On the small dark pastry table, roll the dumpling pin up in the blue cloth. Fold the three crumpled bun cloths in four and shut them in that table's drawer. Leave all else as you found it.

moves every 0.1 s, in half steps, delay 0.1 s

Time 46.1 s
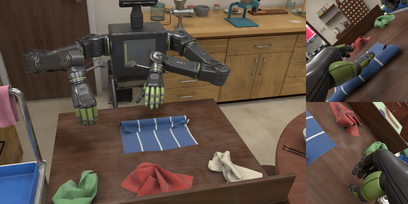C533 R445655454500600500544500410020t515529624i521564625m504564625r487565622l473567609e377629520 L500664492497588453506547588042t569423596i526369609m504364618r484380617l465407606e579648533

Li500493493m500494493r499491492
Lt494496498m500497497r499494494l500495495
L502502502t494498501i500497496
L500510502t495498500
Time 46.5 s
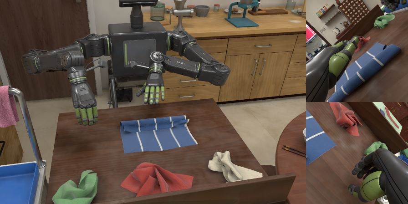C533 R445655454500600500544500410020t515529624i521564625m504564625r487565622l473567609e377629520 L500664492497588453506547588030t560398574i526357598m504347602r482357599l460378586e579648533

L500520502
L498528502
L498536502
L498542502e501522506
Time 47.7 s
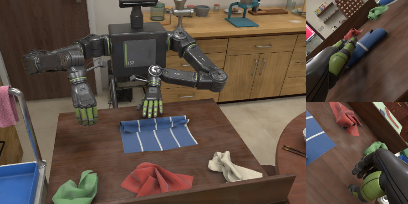C533 R445655454500600500544500410020t515529624i521564625m504564625r487565622l473567609e377629520 L499681492497588453506547588029t555396574i527357597m504346602r482355598l460377585e579658536

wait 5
L502500502
L502502502
L502504502
L502504500
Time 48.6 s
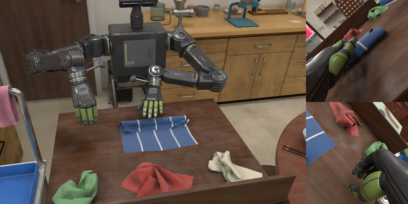C533 R445655454500600500544500410020t515529624i521564625m504564625r487565622l473567609e377629520 L499681492497588453506547588029t555396574i527357597m504346602r482355598l460377585e579658536

L502506500
L502506502
L502504502
L502504502
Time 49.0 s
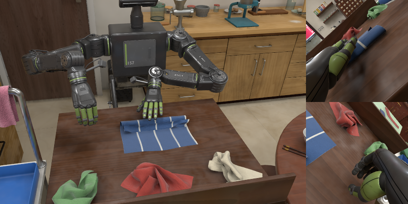C533 R445655454500600500544500410020t515529624i521564625m504564625r487565622l473567609e377629520 L499683492497588453506547588029t555396574i527357597m504346602r482355598l460377585e579659537

L502504502
L502506502
L502506502
L502506502
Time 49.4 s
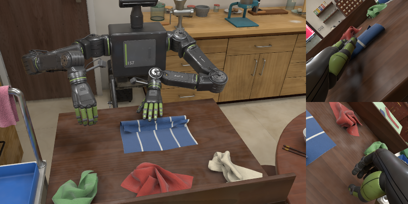C533 R445655454500600500544500410020t515529624i521564625m504564625r487565622l473567609e377629520 L499684492497588453506547588029t555396574i527357597m504346602r482355598l460377585e579660537

L502504500
L502504500
L502504502
hold
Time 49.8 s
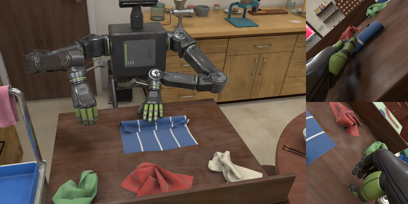C533 R445655454500600500544500410020t515529624i521564625m504564625r487565622l473567609e377629520 L499686492497588453506547588029t555396574i527356596m504346602r482355598l460377585e579660538

hold
L500498502
Li500501502
hold
L502500502i500502502
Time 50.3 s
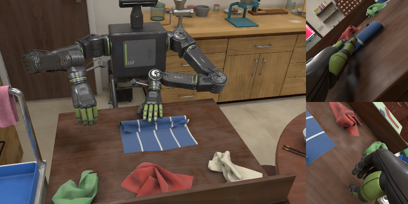C533 R445655454500600500544500410020t515529624i521564625m504564625r487565622l473567609e377629520 L499686492497588453506547588030t555396574i527355596m504346602r482355598l460377585e579661538

hold
hold
L502502498
L503502495i500502503
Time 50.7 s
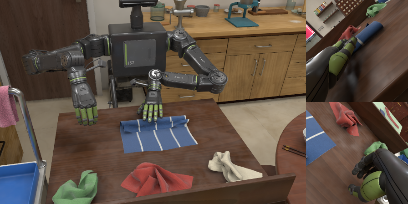C533 R445655454500600500544500410020t515529624i521564625m504564625r487565622l473567609e377629520 L499686492497588453506547588030t555396574i527356596m504346602r482355598l460377585e579661538

L504500493
L504500489i500503504
L506502483
L506502481i500503503
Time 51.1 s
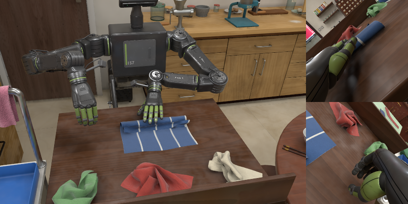C533 R445655454500600500544500410020t515529624i521564625m504564625r487565622l473567609e377630520 L500686490497588453506547588030t555396574i527356596m504346602r482355598l460376584e580661538

L506502481l501501500
L506502481i500503503
L506502479l500501499
L506500479
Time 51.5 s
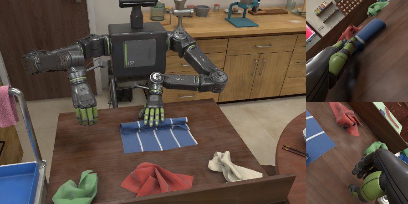C533 R445655454500600500544500410020t515529624i521564625m504564625r487565622l473567609e377630520 L501687485497588453506547588029t555396574i527357597m504346602r482355598l461377585e580660538

L506500479l500500501
L506500479
L506500479i500501501l500500501
L506500481
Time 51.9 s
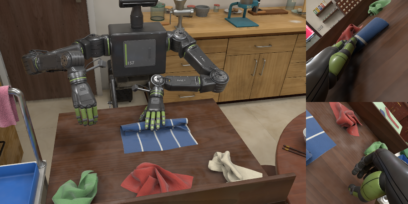C533 R445655454500600500544500410020t515529624i521564625m504564625r487565622l473567609e377630520 L502687480497588453506547588028t555396574i527358599m504346602r482355598l460377585e581660538

L506500479t500500501i500500499
L506502479i500499499
L506502479i500498498
L504500480t501501501
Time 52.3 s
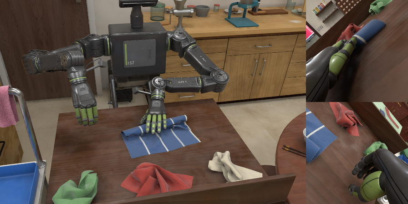C533 R445655454500600500544500410020t515529624i521564625m504564625r487565622l473567609e377629520 L503688475497588453506547588029t556396574i527358598m504346602r482355598l460377585e581659538

L506502481t500501501
L506502479
L506500479t499500500
L504500482
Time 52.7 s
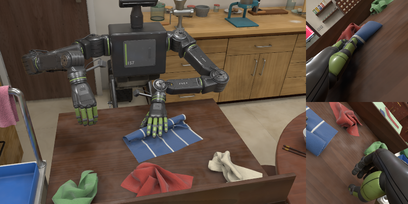C533 R445655454500600500544500410020t515529624i521564625m504564625r487565622l473567609e377629520 L504688471497588453506547588030t556397575i527356596m504346602r482355598l460377585e581659538

L505502487
L504502491
L503502495t500499500
hold
